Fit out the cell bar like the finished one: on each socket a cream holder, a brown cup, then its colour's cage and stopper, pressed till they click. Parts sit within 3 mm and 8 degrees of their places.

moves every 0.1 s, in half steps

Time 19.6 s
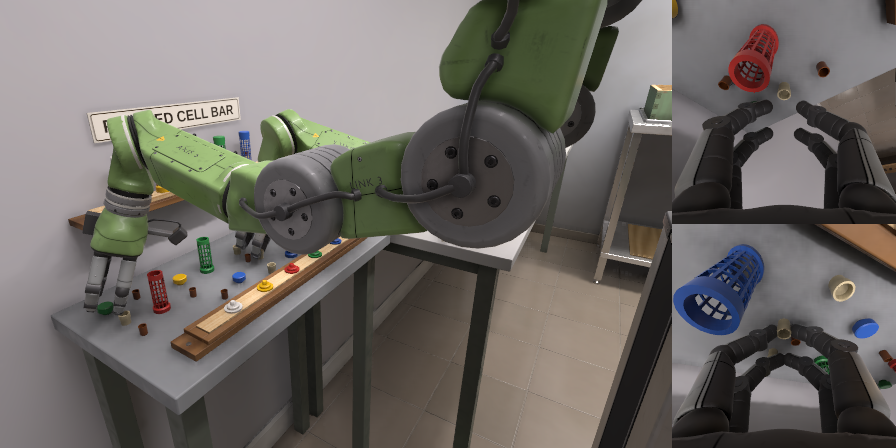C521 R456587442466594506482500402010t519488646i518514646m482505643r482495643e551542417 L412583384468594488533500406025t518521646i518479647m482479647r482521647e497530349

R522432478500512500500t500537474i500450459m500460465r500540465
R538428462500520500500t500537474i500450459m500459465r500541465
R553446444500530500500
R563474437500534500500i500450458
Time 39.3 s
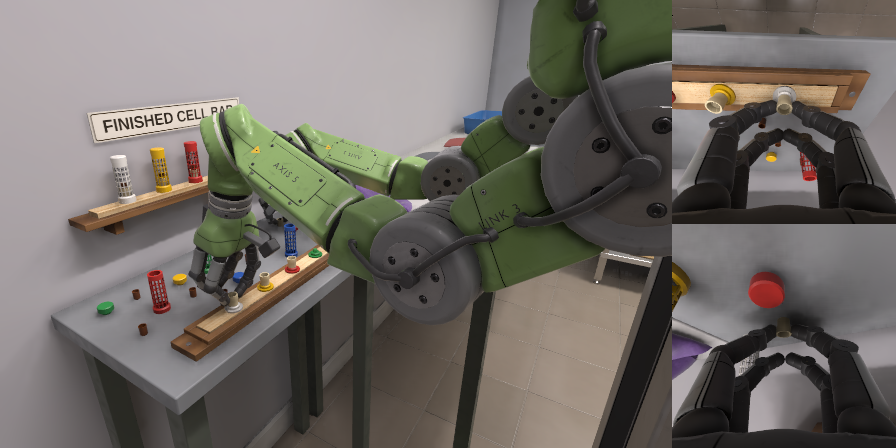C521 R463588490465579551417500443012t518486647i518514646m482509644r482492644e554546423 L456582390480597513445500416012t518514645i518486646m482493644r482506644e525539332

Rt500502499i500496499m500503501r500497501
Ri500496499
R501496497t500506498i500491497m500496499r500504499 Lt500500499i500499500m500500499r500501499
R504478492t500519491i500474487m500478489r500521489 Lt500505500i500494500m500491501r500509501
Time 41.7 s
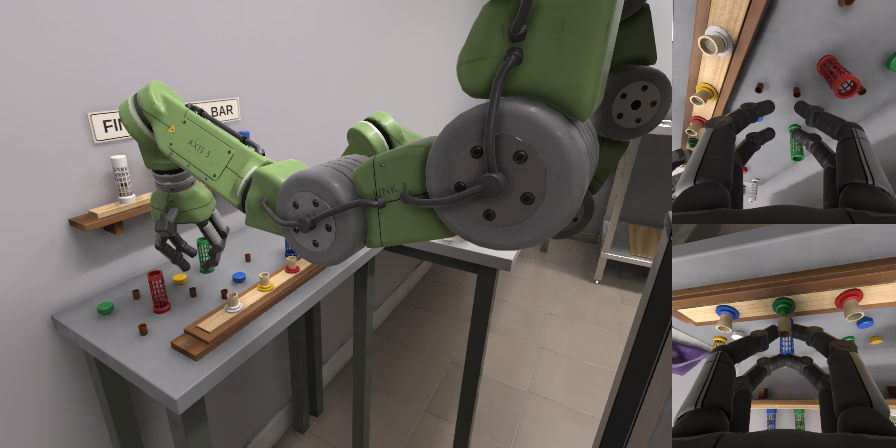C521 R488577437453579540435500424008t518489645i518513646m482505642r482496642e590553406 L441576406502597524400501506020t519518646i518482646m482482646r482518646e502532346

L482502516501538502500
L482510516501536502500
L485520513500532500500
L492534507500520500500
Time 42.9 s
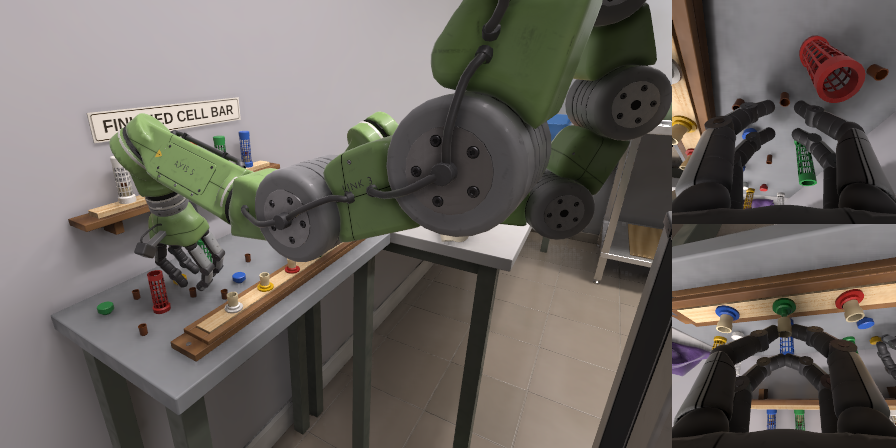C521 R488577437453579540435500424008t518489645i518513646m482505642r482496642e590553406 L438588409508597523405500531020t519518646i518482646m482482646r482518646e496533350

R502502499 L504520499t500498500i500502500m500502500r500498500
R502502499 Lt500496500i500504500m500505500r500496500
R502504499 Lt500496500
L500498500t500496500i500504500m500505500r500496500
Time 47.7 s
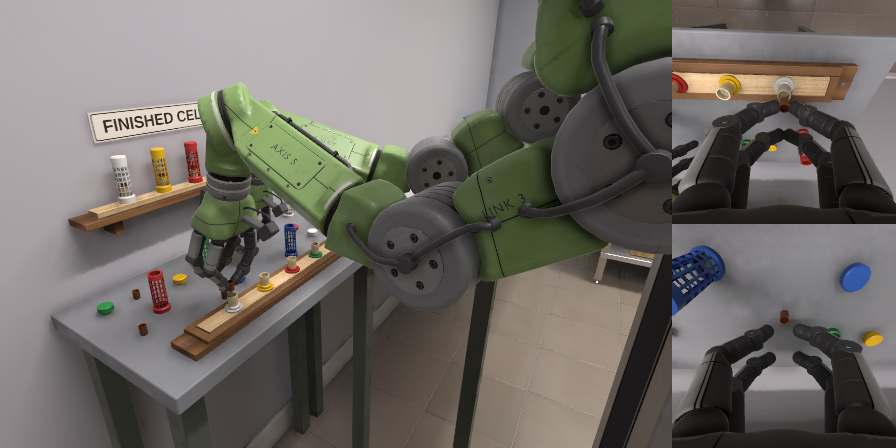C521 R451583441471594519446500416020t518482647i518518647m482518647r482482647e543540415 L456576390479597513445500416007t519511647i518488646m482494645r482507644e524535332

Lt500496499i500505499m500501500r500499500
Lt500497498i500504498m500500501r500501500
R501506497 L502500499t500498499i500503499m500499500r500501500
R501518497 L504504499i500503499m500499500r500502500
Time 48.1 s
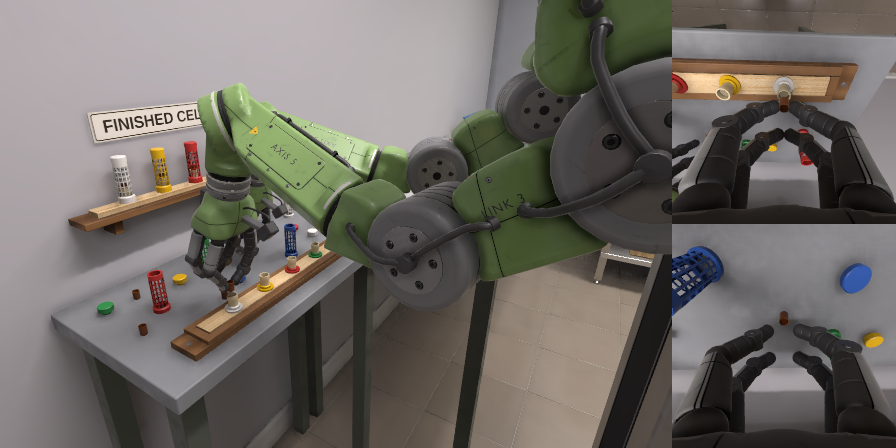C521 R451585440472594519446500416020t518482647i518518647m482518647r482482647e543540415 L456576390480597513445500416008t519512646i518488646m482493645r482508645e524535332

R501526497 L504506501r500500501
R501524497 L504508501t500495498i500507498m500503499r500496499
R502516499t500506500i500495500m500495500r500505500 L502508499t500494498i500509497m500505498r500495498
R502506499 L502508499
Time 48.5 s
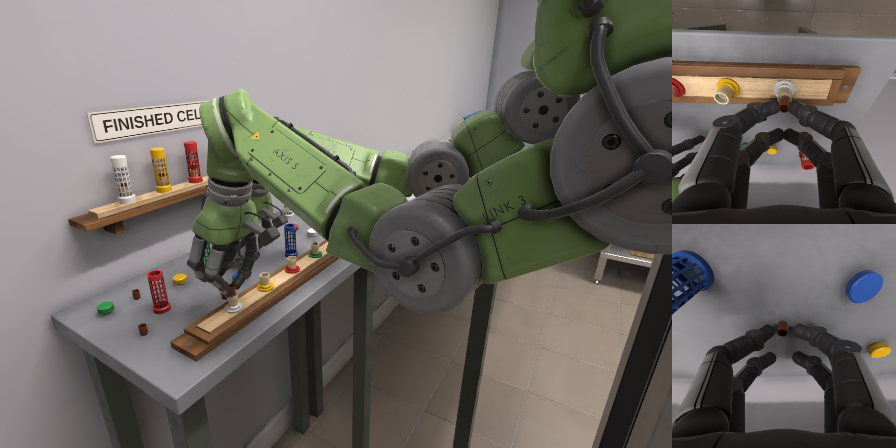C521 R451589440472594519446500416016t518484647i518517647m482516647r482483647e544541414 L456578390480597513445500416007t519511646i518488646m482494645r482507645e525536332

Rt500506500i500494500m500495500r500505500 L502506499t500495498i500507497m500503499r500497499
Rt500502499i500498499m500498499r500502499 L502504499t500496499i500505498m500501500r500499500
Rt500507497i500490496m500491496r500509496 L502504499t500497499i500504498m500500501r500500501
Rt500511495i500485493m500485494r500515494 L503504501i500503499m500499500r500501500
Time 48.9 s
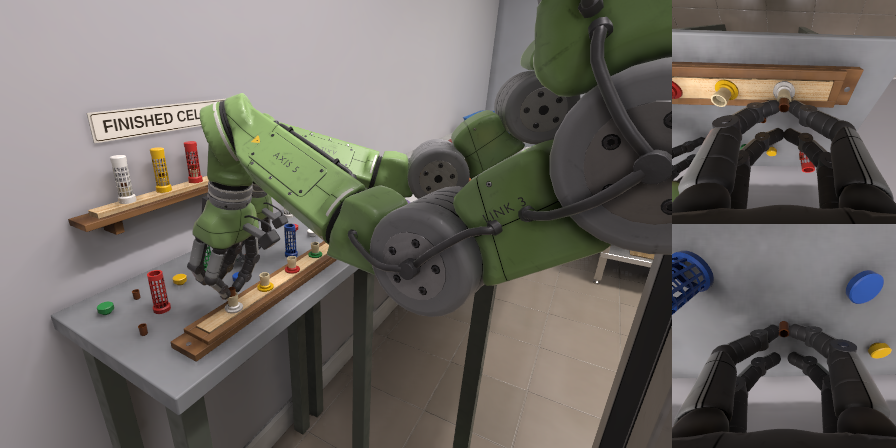C521 R451589440471594519446500416007t518489646i518512646m482510645r482490645e544541414 L456579390480597513445500416007t519512647i518488646m482493646r482508646e525536332

Rt500514494i500480491m500481492r500518492 Lt500498499m500499500r500501500
Rt500516493i500478489m500483492r500517492 L502500499i500503499r500501500
Rt500514494i500479491m500486493r500514494 Lm500499500r500501500
Rt500512495i500482492m500489495r500512495
Rt500510496i500484494m500491496r500509496
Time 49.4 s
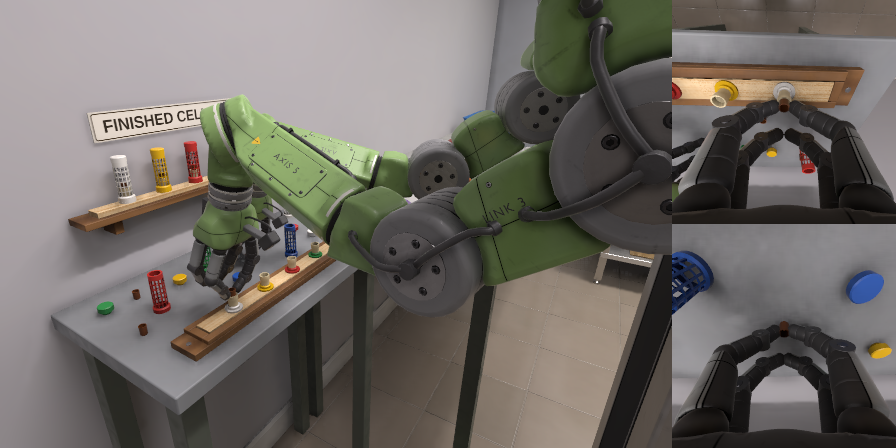C521 R451589440471594519446500416006t518490646i518511646m482505644r482494644e544541414 L456580390480597513445500416008t519512647i518488647m482492645r482509645e525537332

Rt500509496i500487495m500493497r500507497 Lt500497499i500505499m500502500r500499500
Rt500507497i500490496m500496498r500504498 Lt500496498i500506498m500503499r500497499
R504486501t500505498i500493497m500499499r500501499 Lt500498499i500503499m500501499r500499499
R504462501t500504498i500494498m500499500r500499500 L502500499500498500500t500501500i500499500m500499500r500501500
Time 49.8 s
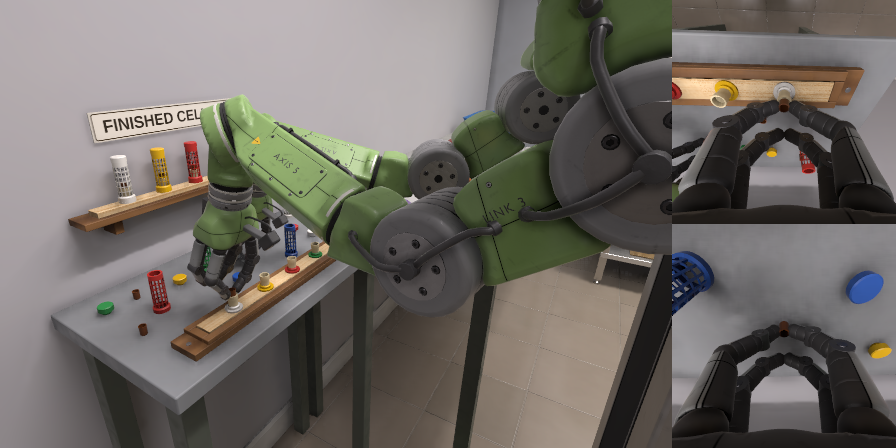C521 R451588440472594519446500416006t518489646i518512646m482506644r482494644e544541414 L456580390480597513445500416008t519512646i518488647m482493645r482508645e525537332

R511434503i500494498m500501500 L502498499m500497500r500502500
R525412506m500499500 Lt500502500i500498500m500497501r500503501
R549410513t500505498i500492497m500497499r500503499 L502498499500498500500t500502500i500497500m500496501r500504501
R571422518t500507497i500490496m500495498r500505498 Lt500503500i500497500m500496500r500504500
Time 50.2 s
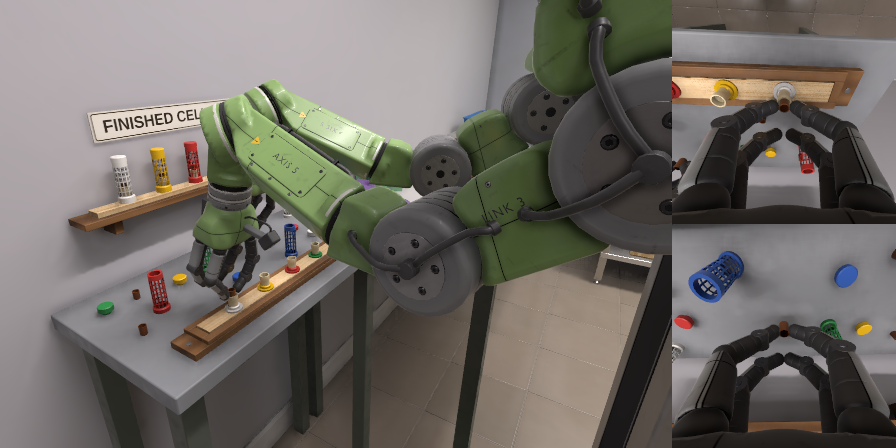C521 R456573442471594519446500416007t518489646i518512646m482507644r482492644e546539415 L456580390480597513446500416012t519514646i518486647m482490646r482511646e525536332

R590444523i500489496m500495498 L498486501503498501500t500505500i500496500m500493500r500506500
R600468528r500505498 L490464501503498503500t500504500m500493501r500506501
R607490530 L470442504504490507500
R607508530 L445428506504480511500r500503501
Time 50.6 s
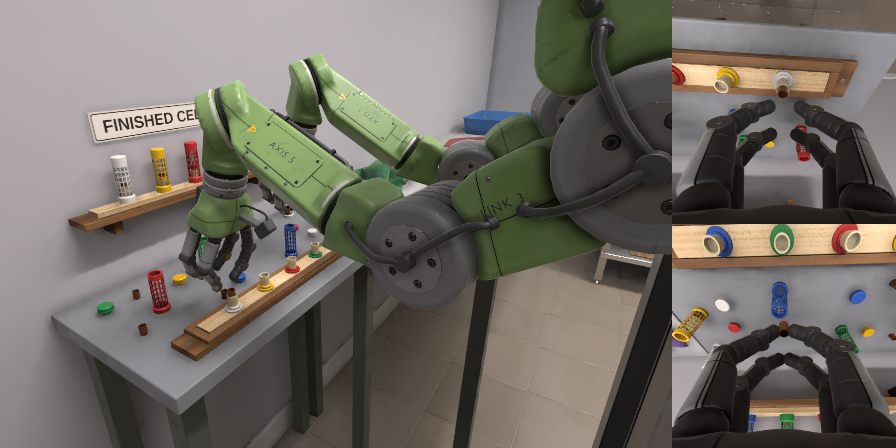C521 R475565447470594519446500416007t518489646i518512646m482506644r482493644e559542415 L453573390477596514449500414020t519518647i518482647m482483646r482517646e523535333

R602522527t500506498i500491497m500497499r500503499 L422430512506472513500m500498500e451484537
R595536525e581518483 L410440515507470515500e466496524
R577544521 L401462520506470517500m500499500e441488543
R551542513i500492497m500498499r500502499 L396484524503470516500
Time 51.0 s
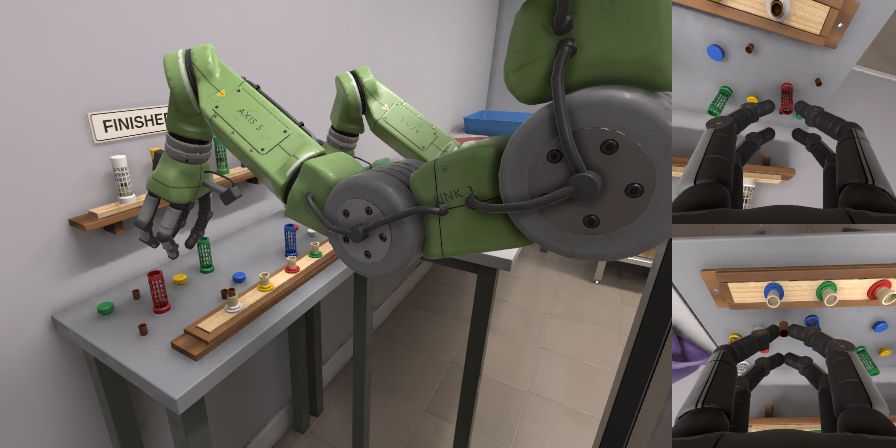C521 R494571452471594519446500416007t518489646i518512647m482506644r482493644e575546412 L435561393465593512467500405020t519518647i518482647m482482646r482518647e513531341

R527534506t500505498i500493497m500499499r500501499 L400516529503474514500
R509514501t500504499i500494498m500501500r500500501 L410546532504482511500
Rt500503499i500495498r500499501 L427572533503490508500
Rt500504499 L442582530
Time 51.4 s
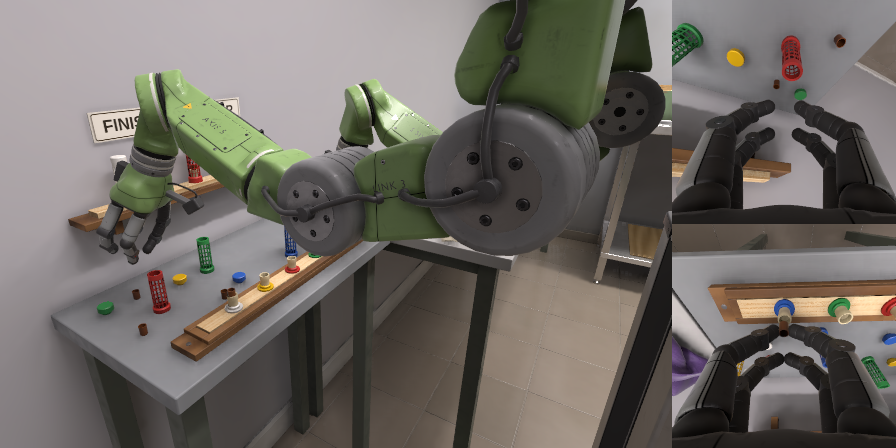C521 R497575453471594519446500416007t518489647i518512647m482507644r482492645e579548411 L415569400458591508481500402020t519518647i518482647m482482646r482518647e501530349

L458578525
Rt500503499i500496499m500501501r500499500 L471564520
Rt500502499i500497499m500502501r500498500 L484542514
L494522506
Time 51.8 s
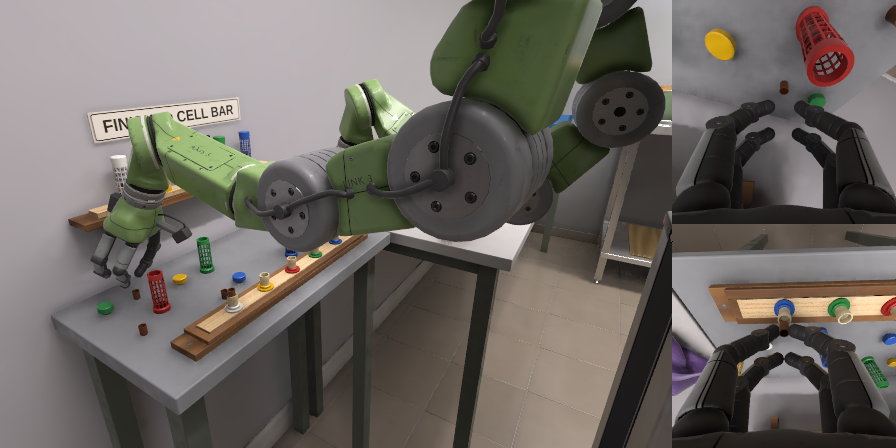C521 R497575453471594519446500416008t518489647i518513647m482508645r482491645e579548411 L408582404458590508482500402020t519518647i518482647m482482646r482518647e496531353

Ri500497499m500502501r500498501 L500506500501500502500
Rt500502499i500498499
Rt500503499i500496498m500499500r500501500
R502500499
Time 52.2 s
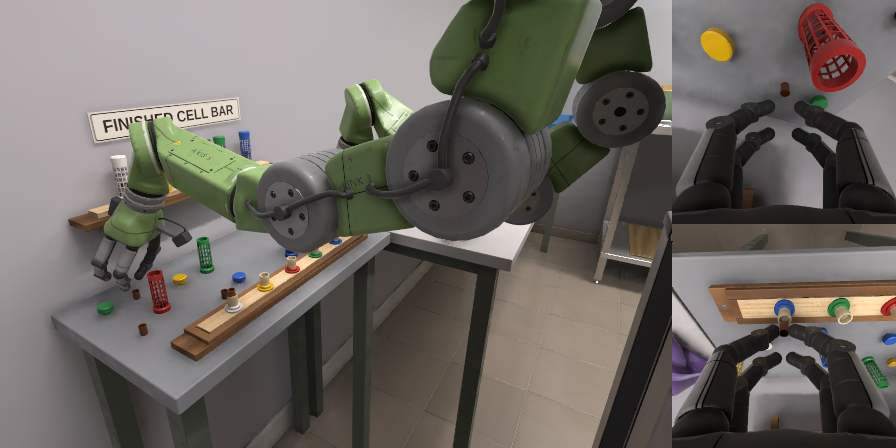C521 R497575453471594519446500416008t518488647i518513647m482510646r482490646e579548411 L408583404457590508482500402020t519518647i518482647m482482646r482518647e496531352

L504502499
R501502497 L504514499
R501504497 L506526498
R501506497i500497499m500501500r500499500 L504528499
